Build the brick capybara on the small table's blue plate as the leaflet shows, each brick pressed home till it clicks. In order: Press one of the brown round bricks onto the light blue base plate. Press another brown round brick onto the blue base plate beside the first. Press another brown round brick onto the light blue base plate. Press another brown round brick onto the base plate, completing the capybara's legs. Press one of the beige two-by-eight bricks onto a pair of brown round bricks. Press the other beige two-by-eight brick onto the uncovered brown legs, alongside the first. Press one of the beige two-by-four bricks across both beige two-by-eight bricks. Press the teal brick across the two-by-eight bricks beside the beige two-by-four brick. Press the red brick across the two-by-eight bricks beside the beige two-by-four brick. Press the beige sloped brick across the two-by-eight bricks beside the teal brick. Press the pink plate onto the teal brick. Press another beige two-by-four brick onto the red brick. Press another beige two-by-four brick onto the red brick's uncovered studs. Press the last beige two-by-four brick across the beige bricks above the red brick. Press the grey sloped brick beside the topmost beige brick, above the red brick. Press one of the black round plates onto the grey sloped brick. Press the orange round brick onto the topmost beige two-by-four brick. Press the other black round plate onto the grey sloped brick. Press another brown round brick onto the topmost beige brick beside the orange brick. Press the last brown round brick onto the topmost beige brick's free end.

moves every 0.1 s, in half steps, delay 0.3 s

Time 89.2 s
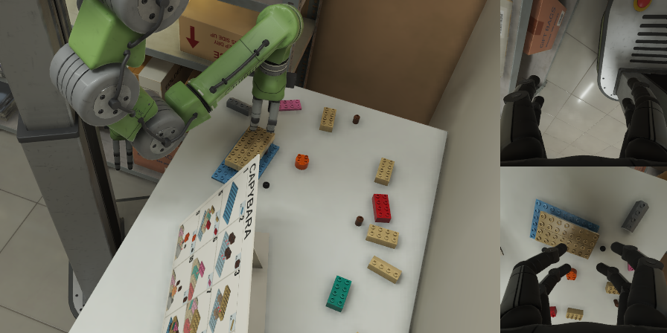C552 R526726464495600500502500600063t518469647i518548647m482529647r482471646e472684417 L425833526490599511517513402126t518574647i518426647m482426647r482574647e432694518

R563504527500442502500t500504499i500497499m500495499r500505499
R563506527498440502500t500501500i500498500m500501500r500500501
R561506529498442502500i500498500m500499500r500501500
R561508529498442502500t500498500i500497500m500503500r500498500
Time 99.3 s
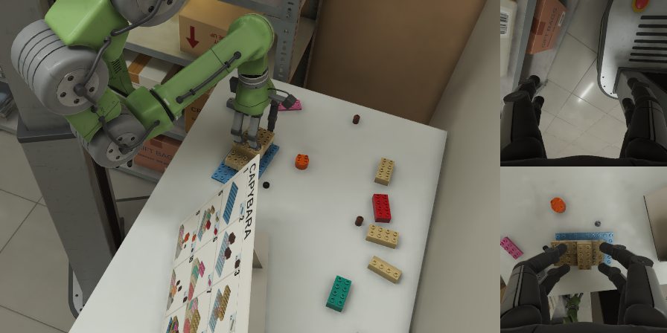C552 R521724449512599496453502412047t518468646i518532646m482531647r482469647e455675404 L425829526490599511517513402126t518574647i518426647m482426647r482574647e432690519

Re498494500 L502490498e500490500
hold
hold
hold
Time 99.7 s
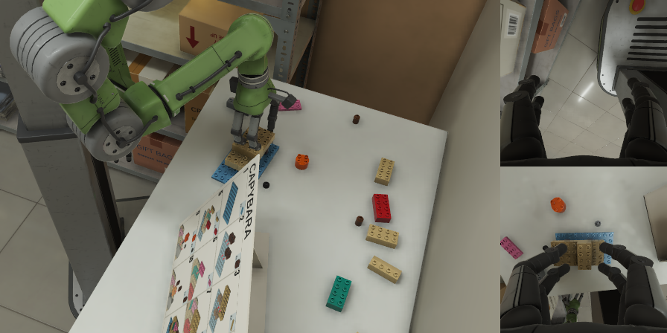C552 R521724449511599496453502412047t518468646i518532646m482531647r482469647e454670403 L425823525490599511517513402126t518574647i518426647m482426647r482574647e432684518

R498500504 B501499499
R495500510500498500500 L500500500 B503497496
R492500517500496500500 B505495492
R490502523500494500500 B506492488
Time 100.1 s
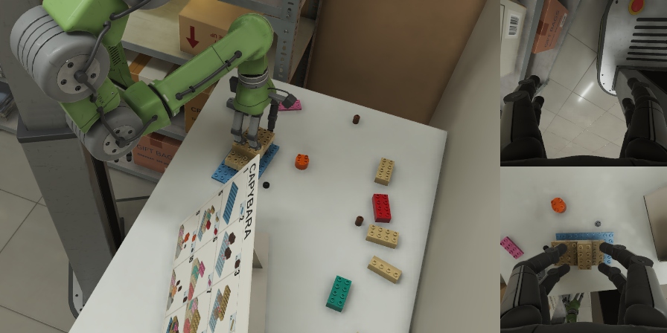C552 R521724449512599496453502412047t518468646i518532646m482531647r482469647e454670403 L425822525490599511517513402126t518574647i518426647m482426647r482574647e432684518

R487502527500494500500 B508491486
R485500529502494502500 B509490485
R484500531502494502500 B509490485
R482500531500494500500 B508489485
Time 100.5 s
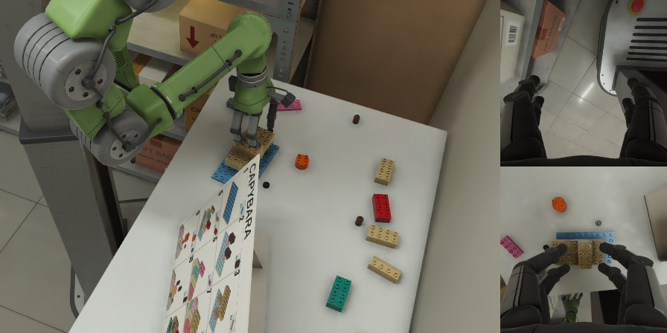C552 R520724449512599495454501411047t518468646i518532646m482531647r482469647e457671400 L430823524491599511514512402126t518574647i518426647m482426647r482574647e435684517

R482500529500496500500 B508491486
R487498524500496500500 B507493488
R489498518 B505495492
R494500512 B502496495
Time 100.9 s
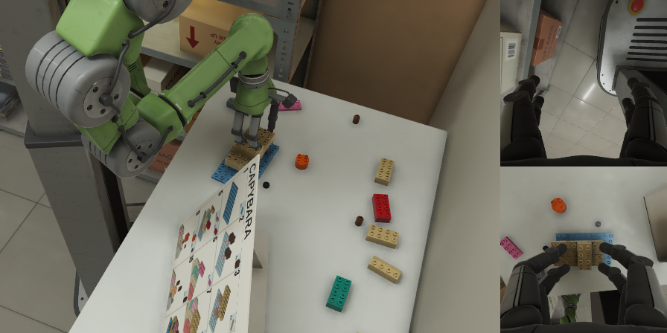C552 R521724449512599496454501411047t518468646i518532646m482531647r482469647e462671395 L437823520491599512510513401126t518574647i518426647m482426647r482574647e443684513

hold
hold
hold
hold
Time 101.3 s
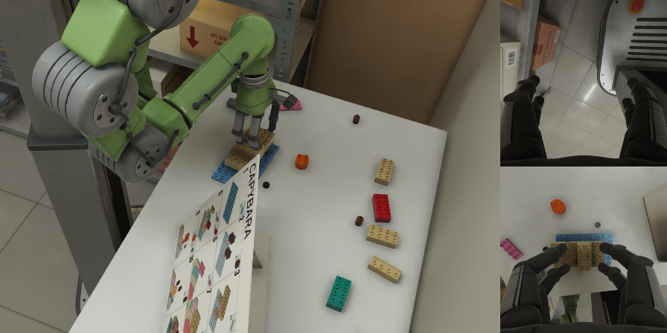C552 R521724449512599495453501412047t518468646i518532646m482531647r482469647e465672393 L441822519491599512508513401126t518574647i518426647m482426647r482574647e447684511

hold
R502500500
hold
hold
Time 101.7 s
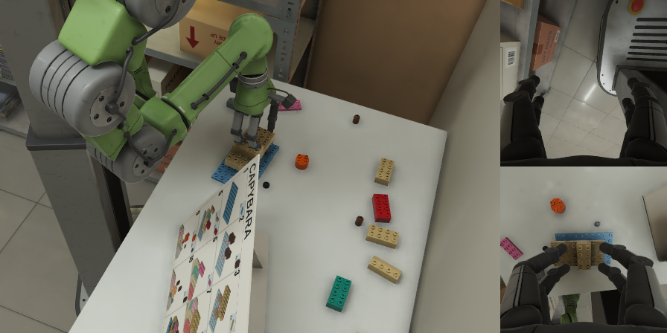C552 R521724449512599495453502412047t518468646i518532646m482531647r482469647e464672393 L440823519491599512508513401126t518574647i518426647m482426647r482574647e446684511

hold
R506492488500506500500t500495500i500504500m500505500r500495500
R512486474500516500500t500490500i500510500m500510500r500489500
R518484462500534500500t500487500i500513500m500513500r500487500
R525488454500550500500r500490500
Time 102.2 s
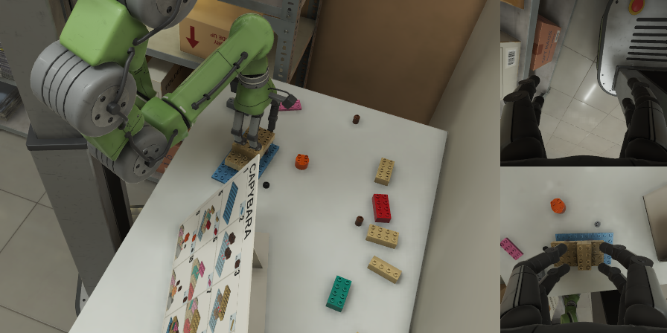C552 R521724449512599496453502412047t518468646i518532646m482531647r482469647e465672393 L440823519491599512508513401126t518574647i518426647m482426647r482574647e446684511

R525492450498556500500
R525492448498558500500
R527492448498558500500
R527494448498558500500
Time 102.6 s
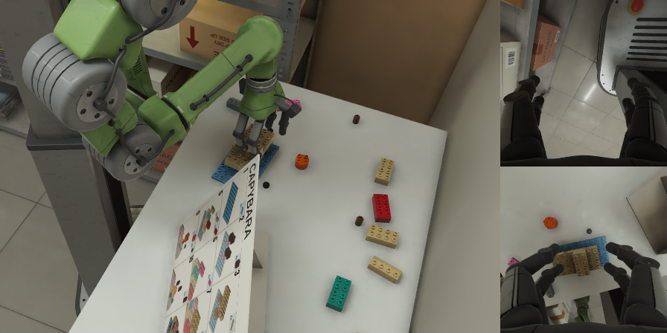C552 R525721441510599493433502426071t518456646i518543647m482543647r482457647e462671394 L440823519491599512508513401126t518574647i518426647m482426647r482574647e447684511

R525496450498558500500
R527494448498558500500
R527494448498558500500
R527494448498558500500
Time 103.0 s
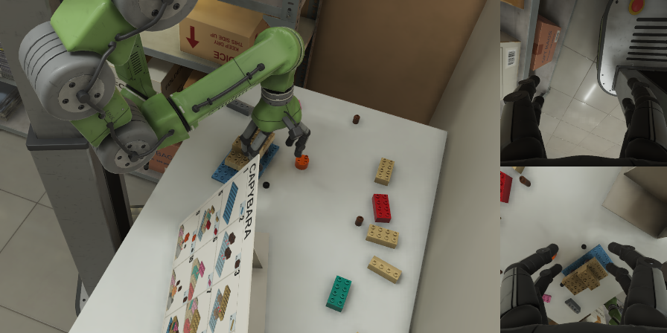C552 R530719430506599489408501462074t518455646i518545646m482545647r482455647e461671398 L440823519491599512508513401126t518574647i518426647m482426647r482574647e447684511

R527494448498558500500
R525496448498556500500
R525496448498556500500
R525494448500558500500
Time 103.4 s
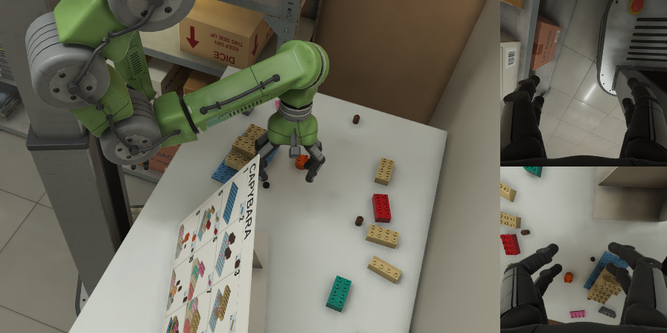C552 R535718418500599488400501506074t518455646i518545646m482545647r482455647e464671403 L440823519491599512508513401126t518574647i518426647m482426647r482574647e446684511

R527494448500558500500
R527494448498558500500
R525494448498558500500e536482502
R525494448498556500500e536478498
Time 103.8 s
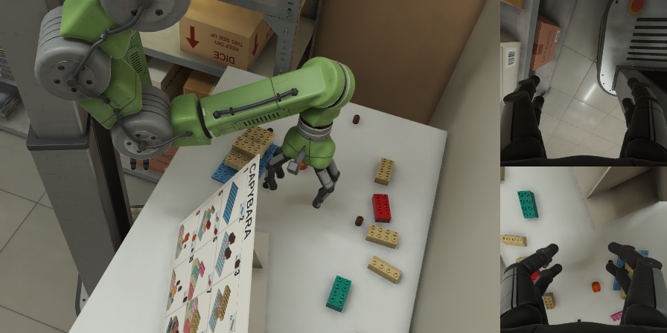C552 R540717408495599488410500543074t518455646i518545646m482545647r482455647e470672406 L440823519491599512508513401126t518574647i518426647m482426647r482574647e446684511

R525494446500556500500e538484494
R527494448500558500500e540486490 Le494500502
R525494448498558500500e540484488
R525496448498558500500e538488484
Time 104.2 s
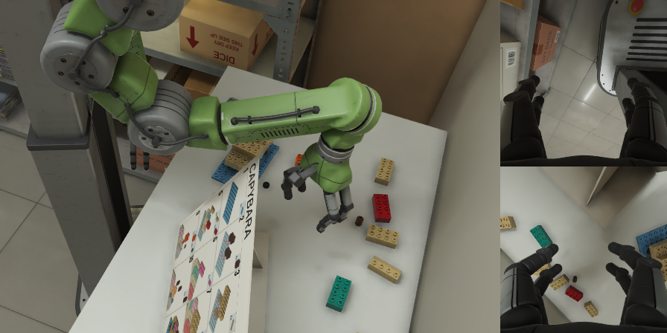C552 R546716395489599492441500581074t518455646i518545646m482545647r482455647e478669407 L440822519491599512508513401126t518574647i518426647m482426647r482574647e447684511

R525498448500558500500e540490482
R525498446500556500500e538494478
R523502446500556500500
R523508452498556500500
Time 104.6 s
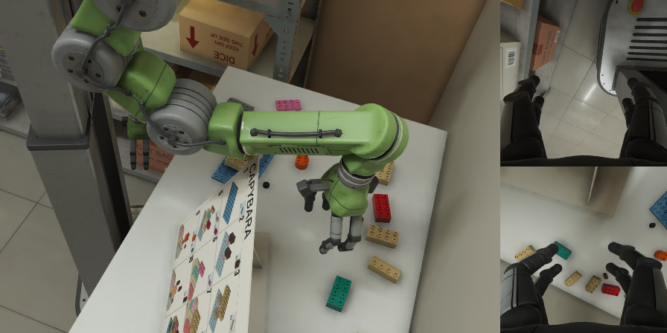C552 R552715384486599498482500598074t518455646i518545646m482545647r482455647e487666404 L440823519491599512508513401126t518574647i518426647m482426647r482574647e447684511

R516514466498544500500
R508516480500530500500
R502512492500516498500
R498504500498506498500
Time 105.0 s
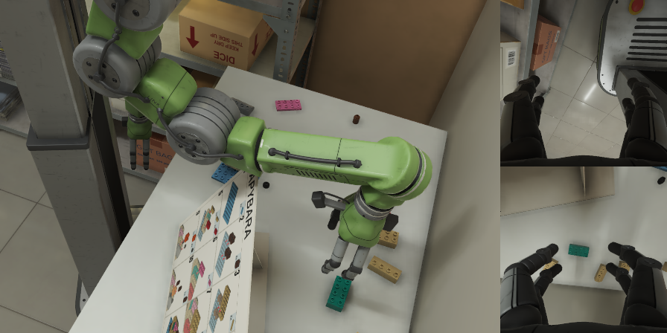C552 R557716373486599504526500597074t518455646i518545646m482545647r482455647e495666399 L440823519491599512508513401126t518574647i518426647m482426647r482574647e447684511

hold
hold
R500498500
hold
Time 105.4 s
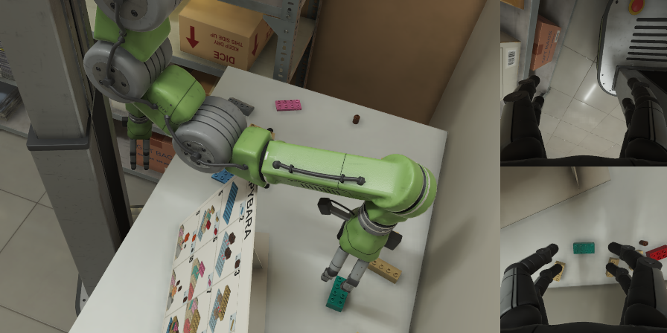C552 R558718370487599506540500592074t518455646i518545646m482545647r482455647e497668397 L440822519491599512508513401126t518574647i518426647m482426647r482574647e447684511

Re500490500
Re498476500
Re496468502 Le496500502
Re496464502
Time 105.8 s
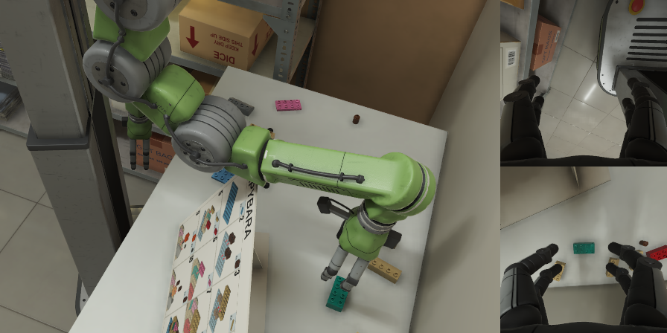C552 R558718370487599505540500592074t518455646i518545646m482545647r482455647e497668398 L440822519491599512508513401126t518574647i518426647m482426647r482574647e447684511

Re498462500
Re498460500 Le498500500
Re500458500
Re500456500
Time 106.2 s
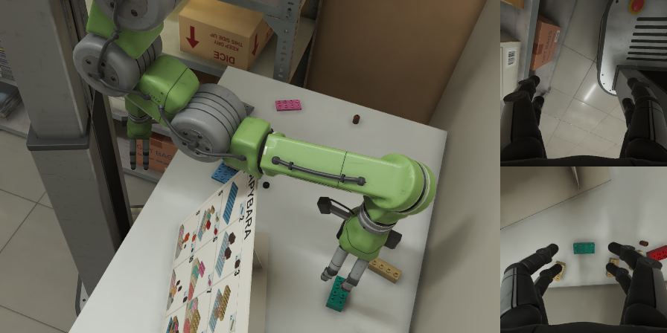C552 R558718370487599505540500592074t518455646i518545646m482545647r482455647e496662398 L440823519491599512508513401126t518574647i518426647m482426647r482574647e447684511

Re502454498 Le496500502
Re502460498
hold
hold
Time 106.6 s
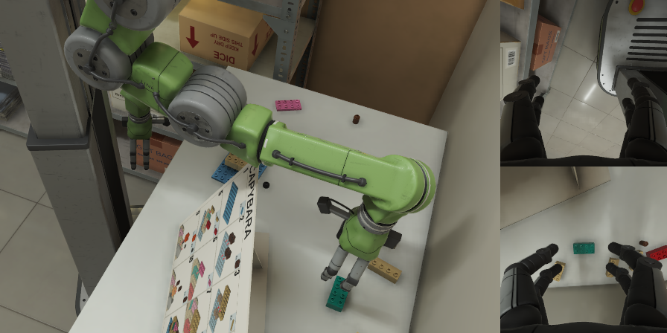C552 R558718370487599505540500592074t518455646i518545646m482545647r482455647e496652398 L440822519491599512508513401126t518574647i518426647m482426647r482574647e447684511

hold
R500514500
R500530500e502524500
R500540500e502536500
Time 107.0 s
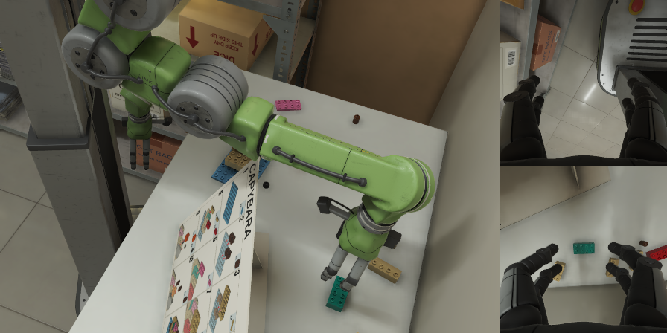C552 R558718370487599505540500592074t518455646i518545646m482545647r482455647e496647398 L440823519491599512508513401126t518574647i518426647m482426647r482574647e447684511

R498544500e500538500
R500546500
R500548502
R500548502
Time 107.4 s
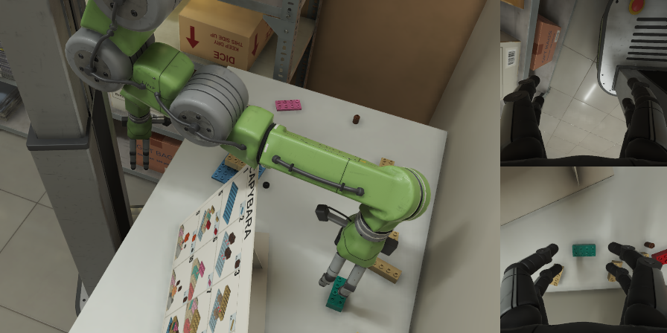C552 R558725370487599505540500592074t518455646i518545646m482545647r482455647e497652398 L440822519491599512508513401126t518574647i518426647m482426647r482574647e446684511

R498548500
R498546500
R498546500
R500540500
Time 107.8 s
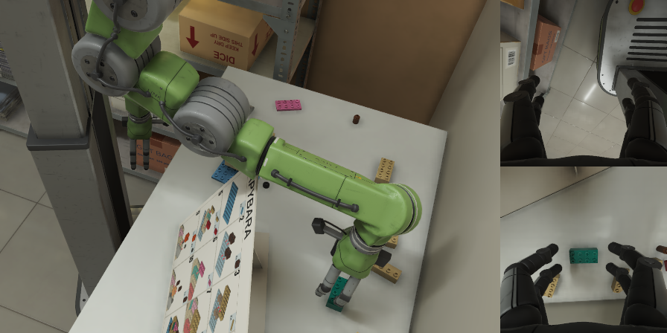C552 R559736370487599505540500592074t518455646i518545646m482545647r482455647e498658397 L440822519491599512508513401126t518574647i518426647m482426647r482574647e446684511

R500532500
R500516500
R498504502
hold
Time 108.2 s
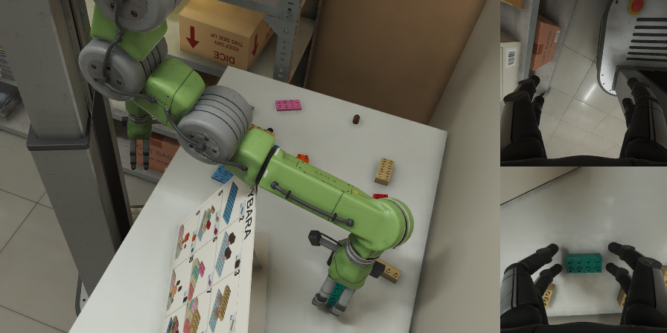C552 R559745370487599506540500592074t518455646i518545646m482545647r482455647e499661397 L440822519491599512508513401126t518574647i518426647m482426647r482574647e446684511

hold
hold
hold
hold
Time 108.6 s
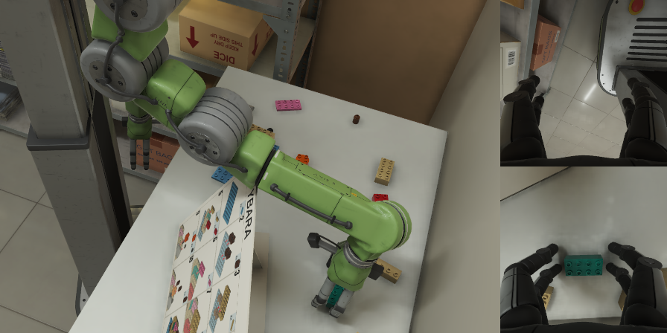C552 R559747370487599505540500592074t518455646i518545646m482545647r482455647e499662397 L440822519491599512508513401126t518574647i518426647m482426647r482574647e446684511

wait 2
R498498502m500486500r500514500
Rm500490502r500510502
Rm500484498r500516498
Rm500484497r500516497
Rm500484497r500516497
Rm500485498r500515498
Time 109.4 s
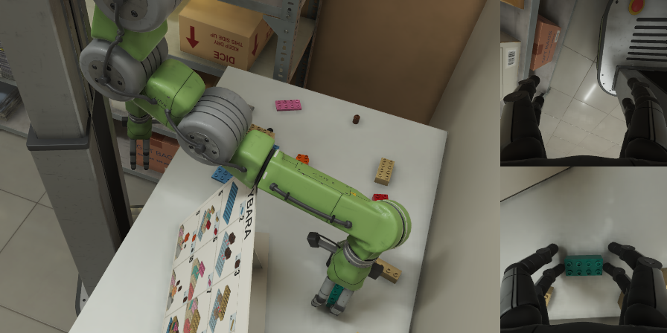C552 R558747370487599505540500592074t518455646i518545646m482538647r482462647e499662397 L440822519491599512508513401126t518574647i518426647m482426647r482574647e446684511

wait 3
R500484500
R500466500
R500444498
R504426492
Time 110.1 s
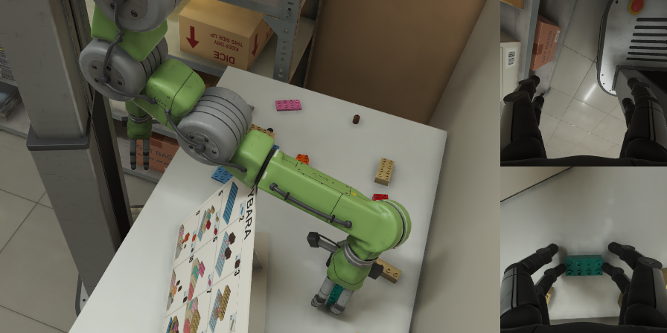C552 R558746371487599505540500592074t518455646i518545646m482537647r482463647e499662397 L440823519491599512508513401126t518574647i518426647m482426647r482574647e446684511

R510416482
R516416476
R528426484
R530440498
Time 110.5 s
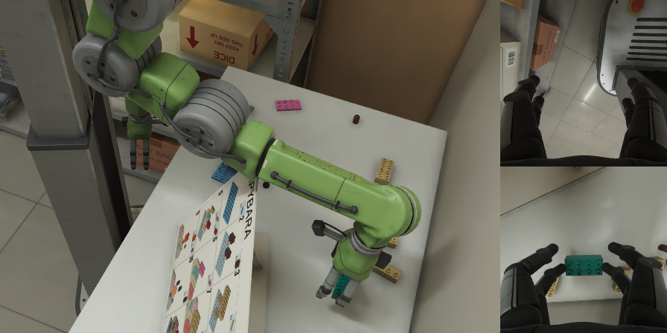C552 R559733369488599505540500592074t518455646i518545646m482537647r482463647e497659397 L440823519491599512508513401126t518574647i518426647m482426647r482574647e446684511

R502454514
R470470526e468502518
R464494522e468520516 Le506500498
R476514510
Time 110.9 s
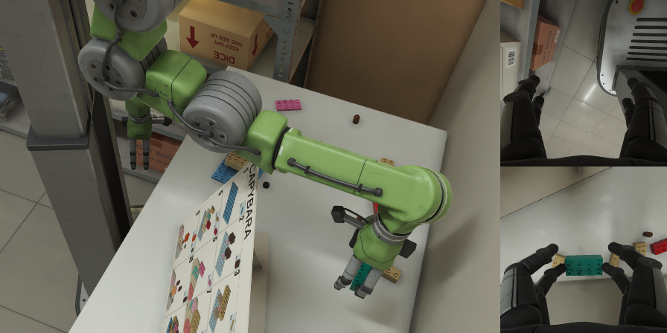C552 R564718367488599505540500592074t518455646i518545646m482537647r482463647e502652395 L440822519491599512508513401126t518574647i518426647m482426647r482574647e446684511

R490516502
hold
hold
hold
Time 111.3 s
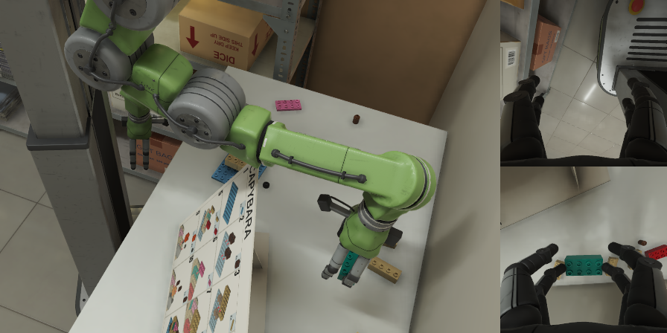C552 R558718371488599505540500592074t518455646i518545646m482537647r482463647e496654398 L440823519491599512508512401126t518574647i518426647m482426647r482574647e446684511

hold
R498498502500498500500e500514500
Re500530500
R498500500e500534500 Le502500500
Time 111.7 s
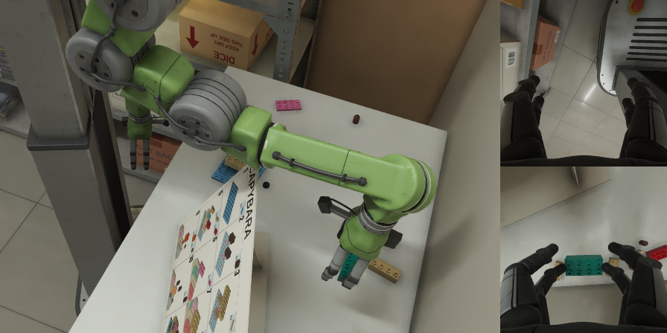C552 R559718370487599505540500592074t518455646i518545646m482537647r482463647e496654398 L441822519491599512508513401126t518574647i518426647m482426647r482574647e446684511

Re502532498
Re502530498
R496498514 Le502500500
R488498534
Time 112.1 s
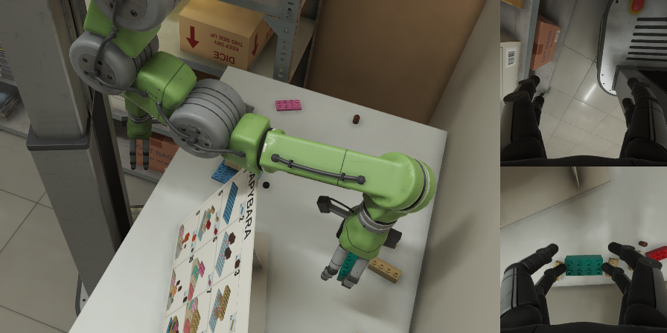C552 R558718370487599505539500592074t518455646i518545646m482537647r482463647e496659398 L440822519491599512508513401126t518574647i518426647m482426647r482574647e446684511

R479500558500498500500
R473502580500492500500
R469502592500476500500
R467504598502458500500
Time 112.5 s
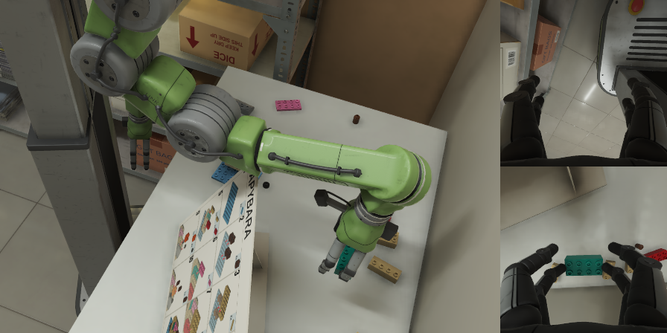C552 R557718375487599505539500592074t518455646i518545646m482537647r482463647e494663399 L441822519491599512508513401126t518574647i518426647m482426647r482574647e446684511

R465506600502448502500
R465506600502448502500
R463508600502448500500
R461508598502446500500
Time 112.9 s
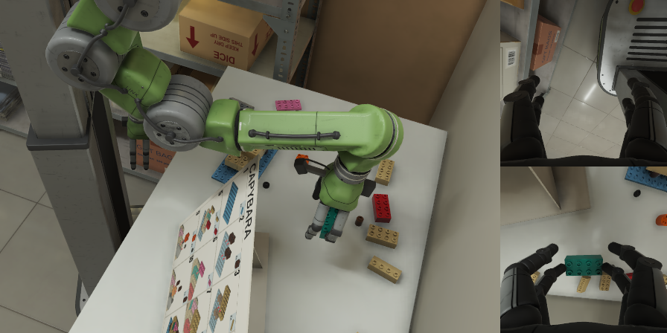C552 R550719395487599502517500599074t518455646i518545646m482537647r482463647e484665405 L440823519491599512508513401126t518574647i518426647m482426647r482574647e446684511

R457510593502446500500
R453512593502448500500e472496490
R447510591502448502500
R445506591502446502500
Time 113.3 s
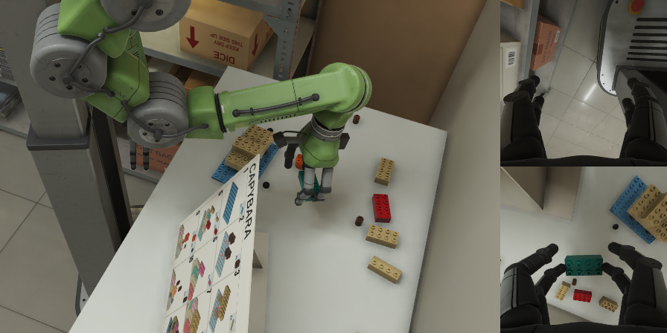C552 R542720417487599496477501597074t518455646i518545646m482537647r482463647e475665407 L440823519491599512508513401126t518574647i518426647m482426647r482574647e446684511

R445504589502446500500
R443500587502448500500
R445508579502450502500
R451518571504454502500
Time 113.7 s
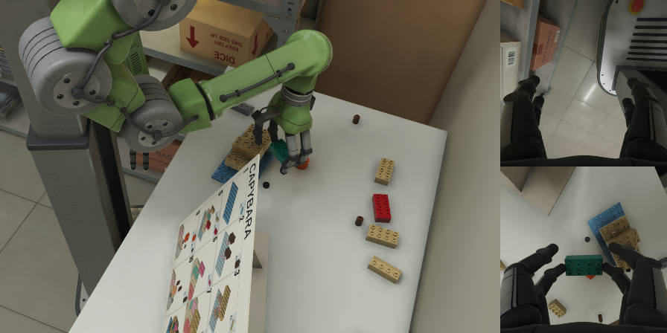C552 R530722437489599491441501580074t518455646i518545646m482537647r482463647e471665404 L440823519491599512508513401126t518574647i518426647m482426647r482574647e447684511

R469526548504464502500
R486530522502476502500
R496522508502488502500
R500508502502496500500
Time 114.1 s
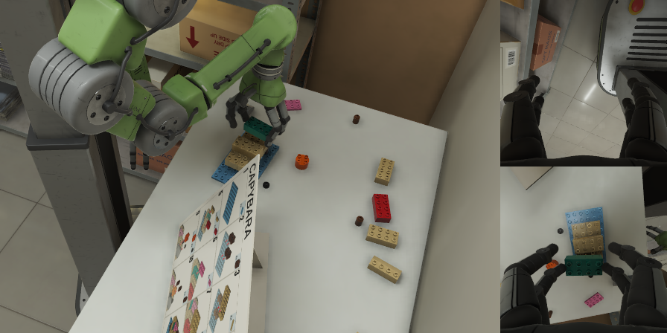C552 R519724453493599488416501554074t518455646i518545646m482537647r482463647e472666403 L440823519491599512508513401126t518574647i518426647m482426647r482574647e447684511

hold
hold
hold
hold
